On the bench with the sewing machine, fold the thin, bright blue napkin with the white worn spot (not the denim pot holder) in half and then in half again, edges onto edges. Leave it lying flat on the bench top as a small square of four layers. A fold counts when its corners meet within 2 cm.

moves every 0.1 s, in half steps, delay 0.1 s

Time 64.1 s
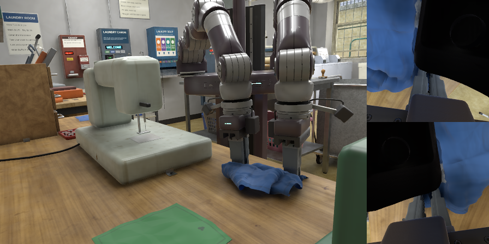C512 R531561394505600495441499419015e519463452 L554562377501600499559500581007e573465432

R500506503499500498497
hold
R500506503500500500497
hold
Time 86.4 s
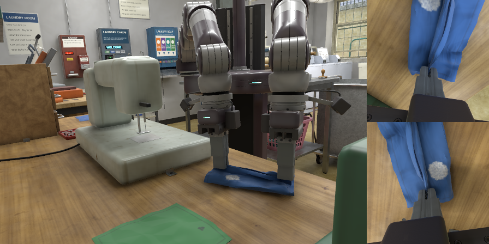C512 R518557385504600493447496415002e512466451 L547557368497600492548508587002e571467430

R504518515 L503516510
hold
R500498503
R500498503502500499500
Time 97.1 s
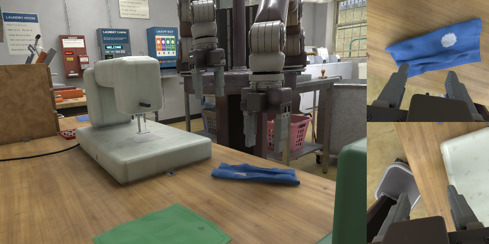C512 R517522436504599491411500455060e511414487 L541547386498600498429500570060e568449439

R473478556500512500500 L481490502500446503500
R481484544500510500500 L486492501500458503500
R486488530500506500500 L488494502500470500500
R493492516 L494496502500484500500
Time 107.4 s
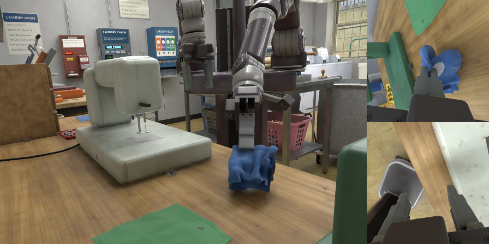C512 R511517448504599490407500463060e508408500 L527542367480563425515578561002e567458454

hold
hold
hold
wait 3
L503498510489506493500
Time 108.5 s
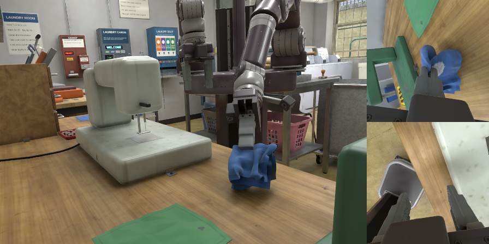C512 R511517448504599490407500463060e508408500 L528543371478556420526582550002e568460458

L510516531495504497500
L506510521
L502502509
hold
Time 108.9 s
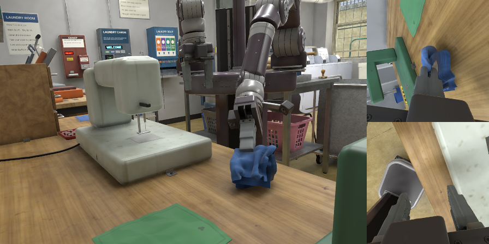C512 R511517448504599490407500463060e508408500 L530546378477553418530584545002e569462462

hold
L501498502499500498500
hold
hold
L504502517
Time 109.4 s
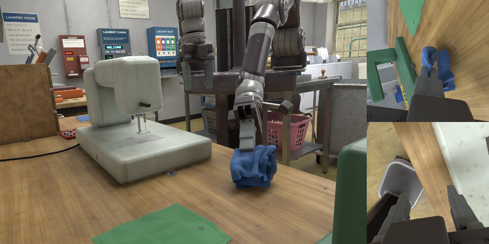C512 R511517448504599490407500463060e508408500 L530546378477553418531584545002e569462462

L507508533501498502500
L507514541505496503500
L506520539508496506500
L505528537514494507500
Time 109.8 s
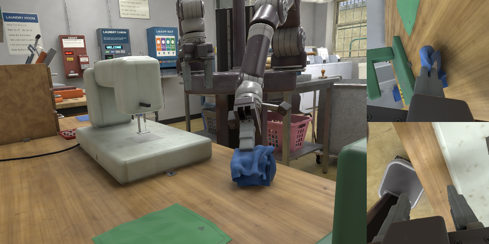C512 R511517448504599490407500463060e508408500 L531548383478554419529583547002e569461464

L502530534518490509500
L503534529522490508500
L501534523523490507500
L500520513515494503500
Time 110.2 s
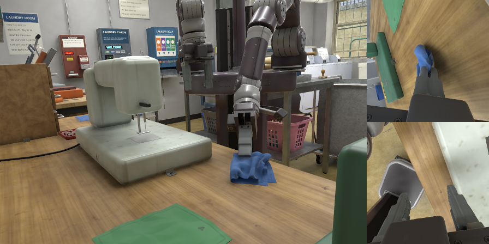C512 R511517448504599490407500463060e508408500 L532554390479562424521579558002e568462465

hold
L501498502
L501498502500500500500
L501498502500500500513
hold
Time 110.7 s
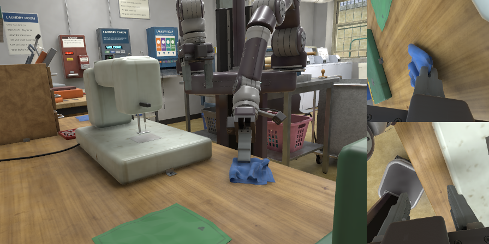C512 R511517448504599490407500463060e508408500 L532557391480567428519574564002e568462464

hold
hold
L503498503
L505500516501500502500
L510500531504500502500
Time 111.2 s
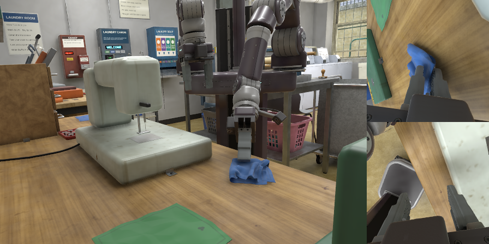C512 R511517448504599490407500463060e508408500 L532557392480567428519574564015e568462464

L513488538509500498500
L516472536516500495500
L515468516525500493500
L513474494529500492500
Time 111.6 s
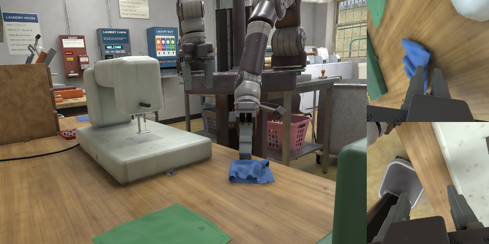C512 R511517448504599490407500463060e508408500 L534555398481571433519570569015e569456467

L509480482532500492500
L506482482529500492500
L505482483525500493500
L504482486521500494500
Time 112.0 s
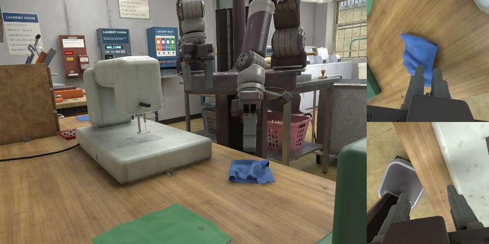C512 R511517448504599490407500463060e508408500 L536550396486585450523552582015e566443457

L505486491515500496500
L503490495509500498500
L500492497506500501500
hold
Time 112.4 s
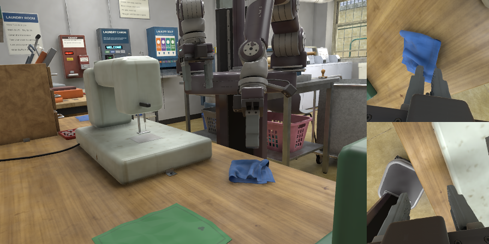C512 R511517448504599490407500463060e508408500 L537549394489591460525541588015e563437448

hold
hold
hold
hold
L500496500
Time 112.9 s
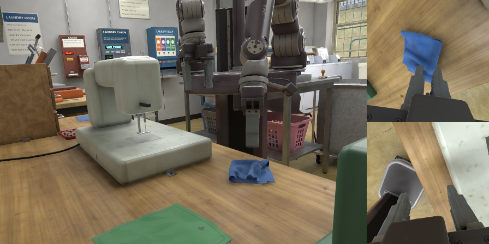C512 R511517448504599490407500463060e508408500 L537548394489592462525540588015e564436448

hold
hold
hold
L502498499501490502540
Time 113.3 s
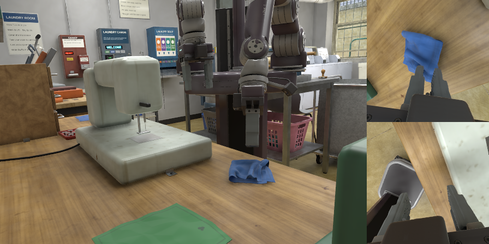C512 R511517448504599490407500463060e508408500 L537548393489592461525540588015e564436448

L502496496505478503540
L499496493509466508540
L496496493510456510533
L496494493513450510500
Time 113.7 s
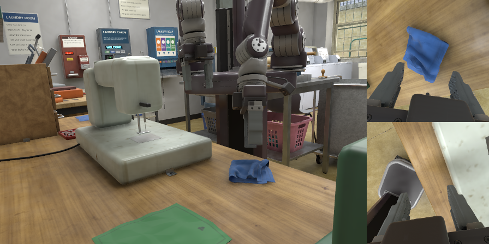C512 R511517448504599490407500463060e508408500 L537548392492593464506536593087e563437448

L496494493514446511500
L496496493514446514500
L494496489511446514500
L496498488511446514500
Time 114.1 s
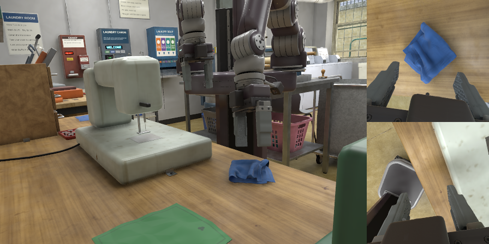C512 R511517448504599490407500463060e508408500 L536547390497596471467526591088e563439446

L494500487510446515500
L495504484505446516500
L493508482504446517500
L492510484504448517500
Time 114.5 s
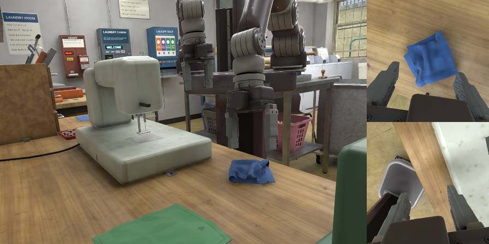C512 R511517448504599490407500463060e508408500 L534547386497597476431515571088e562443444

L492508484504448517500
L493508482502446519500
L493508482502446519500
L495506484504450517500
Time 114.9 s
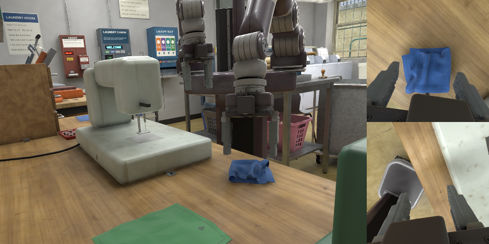C512 R511517448504599490407500463060e508408500 L533550382493597477408503539088e562447441

L493506485503456516500
L496504488502466512500
L496504493502476509500
L497500497501488504500
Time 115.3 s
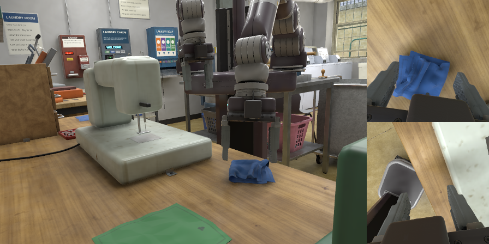C512 R511517448504599490407500463060e508408500 L531552379491597477401493510088e563450439

hold
hold
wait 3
L503498503
hold
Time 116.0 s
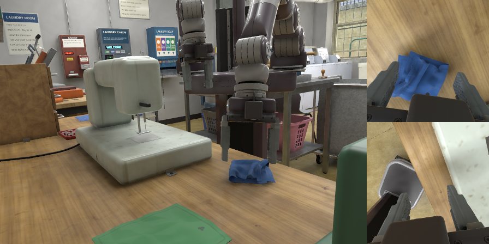C512 R511517448504599490407500463060e508408500 L531552379490597477401492507088e563451439

hold
hold
L499514496498500501500
L500528490498498501500
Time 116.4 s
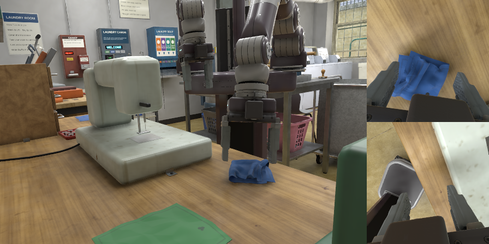C512 R511517448504599490407500463060e508408500 L531552379490597477401492507088e563450439

L501534492
L499528496
L500516500
hold
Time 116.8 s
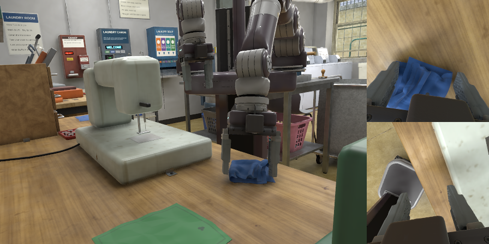C512 R511517448504599490407500463060e508408500 L531559377490597476401491506088e562456437

hold
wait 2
L501500502
L501502502
L500504500
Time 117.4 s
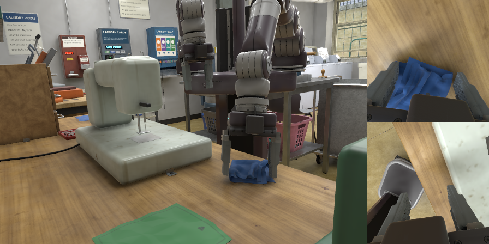C512 R511517448504599490407500463060e508408500 L531559377490597476401491506088e562457437

hold
hold
L501500502
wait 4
L500502500
hold
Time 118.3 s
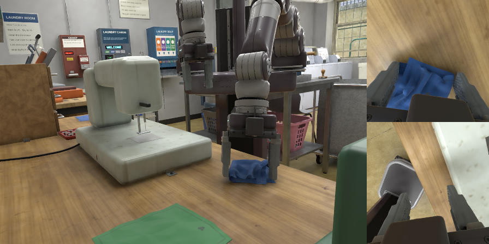C512 R511517448504599490407500463060e508408500 L531560377490597476401492506088e562457437

hold
hold
L501500502500500503497
hold
L500502500500500500497
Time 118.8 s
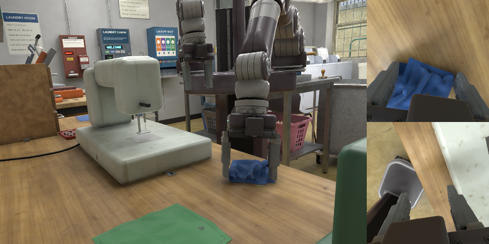C512 R511517448504599490407500463060e508408500 L531560377490597476401492506085e562458437

L498502501500500500500
L500502503498500501497
hold
L501502502501500502497
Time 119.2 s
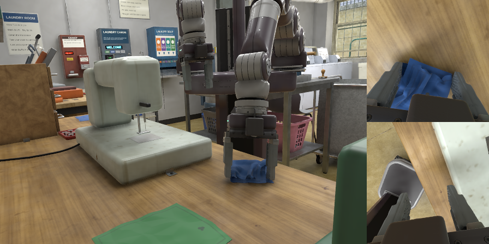C512 R511517448504599490407500463060e508408500 L531560377491597476401492506079e562458437

hold
L498502501501500502497
L498502501498500501500
L498500501498500501497
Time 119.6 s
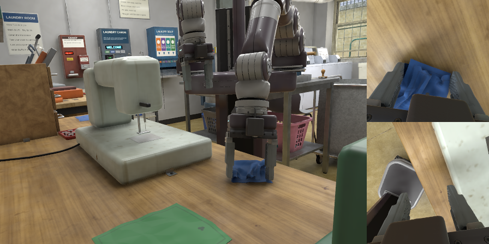C512 R511517448504599490407500463060e508408500 L531560377490597476401492506073e562458437

hold
L500502500
hold
hold
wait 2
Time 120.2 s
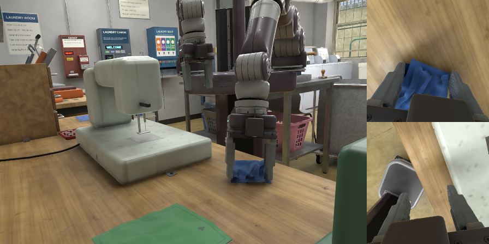C512 R511517448504599490407500463060e508408500 L531560377491597476401492506070e562458437

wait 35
L501504502
hold
hold
L500498500
L500494500
L500494500
L500494503
hold
hold
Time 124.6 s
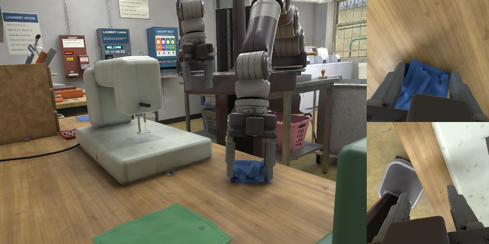C512 R511517448504599490407500463060e508408500 L531559377490597476401491506070e562457437

hold
L501480502500502500510
L501464502
L504462505502510499500
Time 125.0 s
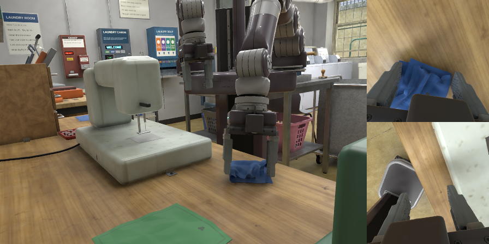C512 R511517448504599490407500463060e508408500 L531557377490597476401491507080e562456437

L508472506503520497500
L509480508505532493500
L510488510506542492500
L512490511508548491500
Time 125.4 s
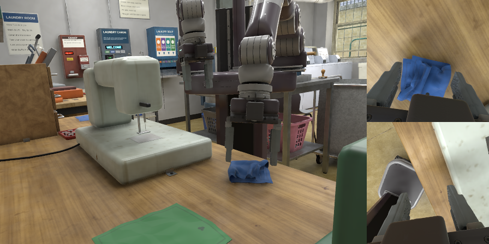C512 R511517448504599490407500463060e508408500 L532552378489597480403494524080e564452438

L514490511508552491500
L516490513508554491500
L516490513508554491500
L517490515508554488500
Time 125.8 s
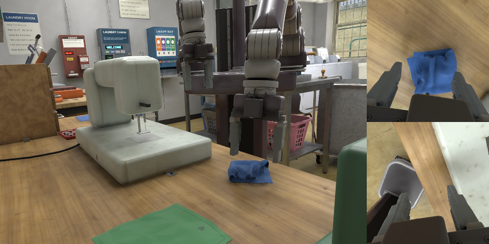C512 R511517448504599490407500463060e508408500 L535550380490599490419497558080e566452437

L516492513507552489500
L514496511505552488500
L514498511504554489500
L515500509503554487500
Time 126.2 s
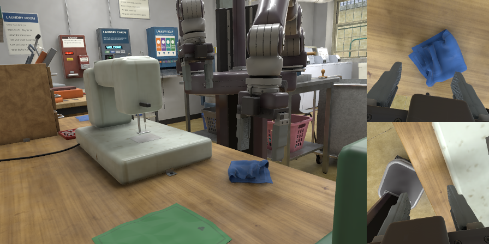C512 R511517448504599490407500463060e508408500 L538549382496600498447499585080e566453436

L515502509503552487500
L512502508501550489500
L512500508502544490500
L511500507502534493500
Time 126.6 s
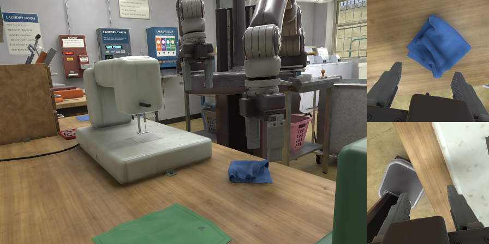C512 R511517448504599490407500463060e508408500 L541549384503600500482501598080e565454436

L507500505501522494500
L503498503500512497500
L501498502
hold
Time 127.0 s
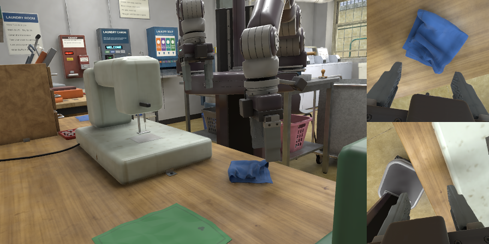C512 R511517448504599490407500463060e508408500 L542549384507600501497500600080e565454436

hold
L506510495501504502491
L510522490501510504500
L511532486501514504500
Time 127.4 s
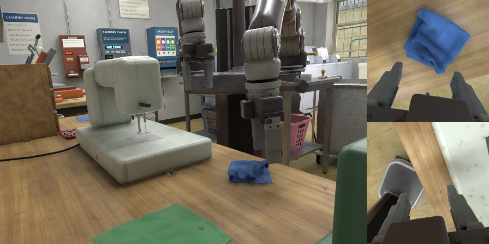C512 R511517448504599490407500463060e508408500 L543551384506600501499499600071e565455436

L511536488501512504491
L506536495
L503530500501502502491
L500516500
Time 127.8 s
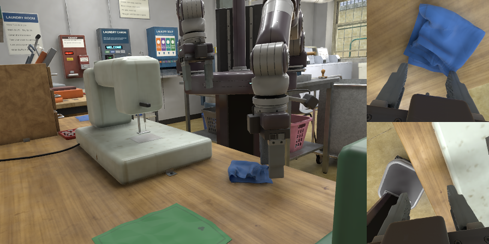C512 R511517448504599490407500463060e508408500 L544559381504600502506498600053e566462433

L501504502500500500491
hold
L500498503500500500497
hold
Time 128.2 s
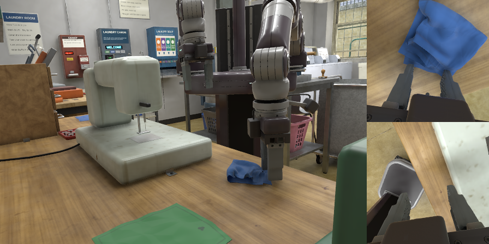C512 R511517448504599490407500463060e508408500 L544560381504600502506498600041e566464433

hold
hold
L501500502
L501504502
L501506502
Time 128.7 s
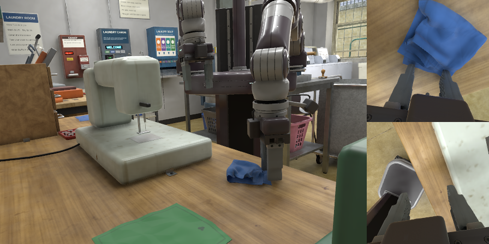C512 R511517448504599490407500463060e508408500 L544560381504600502506497600041e566464432

L501506502
hold
hold
L501504502499500498518
hold
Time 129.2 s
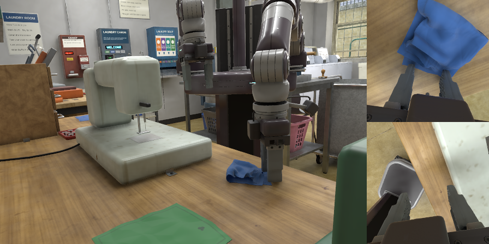C512 R511517448504599490407500463060e508408500 L544561381503600502506497600041e566465432

L501504504
hold
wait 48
L501488504
L501474504498500501500
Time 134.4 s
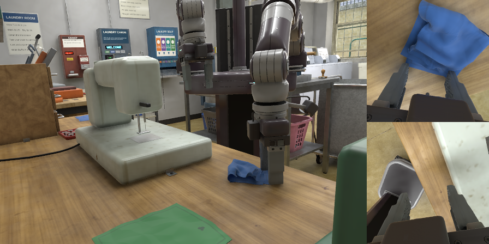C512 R511517448504599490407500463060e508408500 L544561381504600502506498600059e566465432

L495458507497502503500
L490454510495504504500
L486458511495506507500
L486470511497506505500
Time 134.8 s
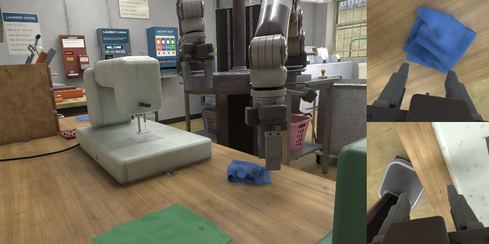C512 R511517448504599490407500463060e508408500 L543553383502600500508500600059e566457434

L492484506497502503500
L497494503498500501500
hold
hold
L502510493503498500491
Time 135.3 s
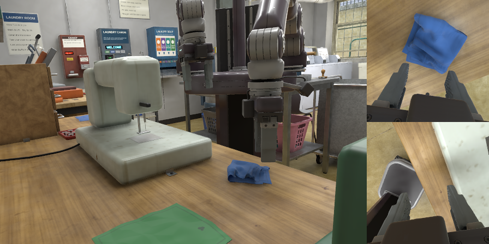C512 R511517448504599490407500463060e508408500 L541551383500600498510502600059e566453436

L504522486507496502500
L506530482508496504500
L506532482505496503491
L504532489
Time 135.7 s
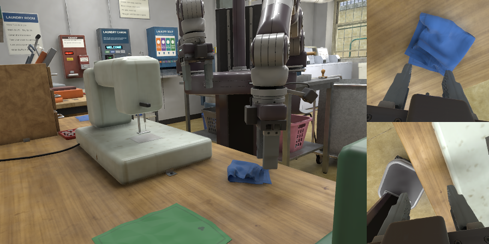C512 R511517448504599490407500463060e508408500 L542555381498600502508498600050e567460433

L500528497500500500491
L501516502
hold
L501498502498500501497
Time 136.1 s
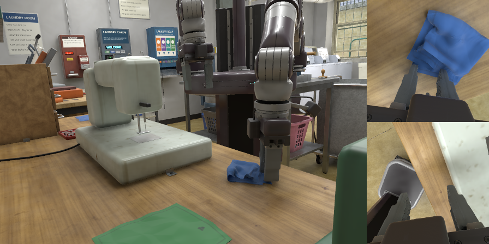C512 R511517448504599490407500463060e508408500 L542561379498600503507497600032e567466431

hold
hold
hold
L500502503
L500504503
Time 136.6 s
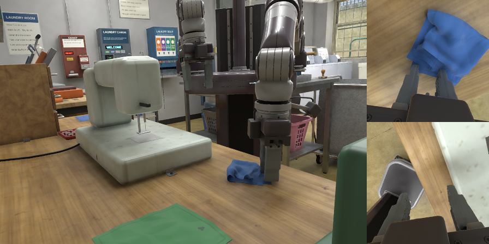C512 R511517448504599490407500463060e508408500 L542561379498600503507497600029e567466432

L501506502
L501504502
hold
hold
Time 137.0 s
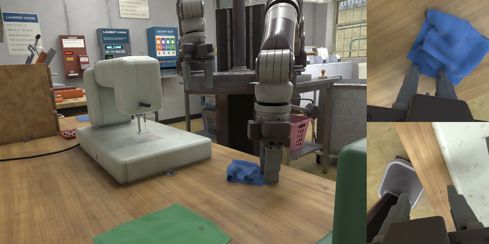C512 R511517448504599490407500463060e508408500 L542561379497600503507497600029e567467431

L501504504
L504504515504500499500
L507504525507498499500
L506504521
hold
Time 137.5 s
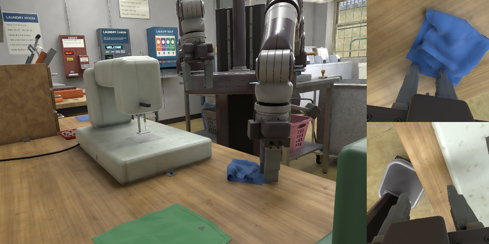C512 R511517448504599490407500463060e508408500 L543561381497600505506495600029e567466432

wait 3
L502506506
hold
hold
L502506506499500498510
hold
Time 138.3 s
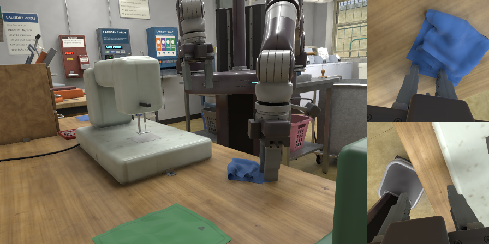C512 R511517448504599490407500463060e508408500 L543561382497600505506495600029e567465432

hold
hold
L503506503
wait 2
L501492502499500498500
L503478500
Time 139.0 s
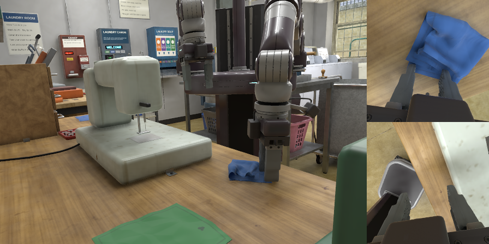C512 R511517448504599490407500463060e508408500 L543561382498600504506496600039e567464432

L503470495496502498500
L502470493495502497500
L500480497495500497500
hold
